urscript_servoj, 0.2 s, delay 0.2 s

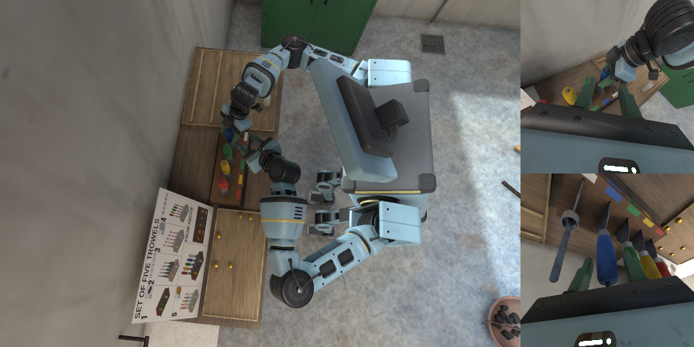R joints 110 27 -71 95 78 -84 20, 573 -54 215, 29 30 -91, -72 69 -1, 53. L joints 129 41 -82 126 -114 56 53, 493 23 343, 60 -60 -53, -70 -71 1, 42. Torso joints 422. Base. Camera 425 428 1282, 1 -31 -95, -99 -11 2
servoj([1.9195, 0.4636, -1.2473, 1.6549, 1.3578, -1.4581, 0.3493]) # right
rq_move(132) # right
servoj([2.2434, 0.7171, -1.4295, 2.1915, -1.9958, 0.9768, 0.9205]) # left
rq_move(158) # left
set_torso([0.422])
set_base([0.000, 0.000, 0.0000])

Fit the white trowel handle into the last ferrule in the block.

servoj([1.9305, 0.4650, -1.2392, 1.6560, 1.3685, -1.4700, 0.3498]) # right
rq_move(126) # right
set_base([0.000, 0.000, -0.0002])
